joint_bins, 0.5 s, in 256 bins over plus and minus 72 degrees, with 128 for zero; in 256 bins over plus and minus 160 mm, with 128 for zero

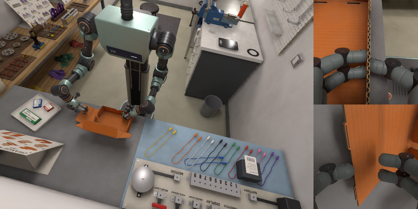R joints 1 15 104 37 -102 -83, 416 -230 893, -1 35 -94, -3 94 35, 28, tips 0 -22 128, 12 23 130, -12 23 131. L joints -18 -3 112 45 -91 2, 330 51 896, 5 -74 -67, -100 -3 -3, 0, tips 0 10 129, 12 -5 130, -12 -5 130. Torso joints 824. Base. Camera 863 344 1914, -56 -7 -83, -27 96 10

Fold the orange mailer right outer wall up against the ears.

127 137 126 162 136 131 49 128 126 130 128 128 128 128 128 128 128 128 128 128 128 128 0 128 128 128 128 128 128 128 128 128 128 128 128 128
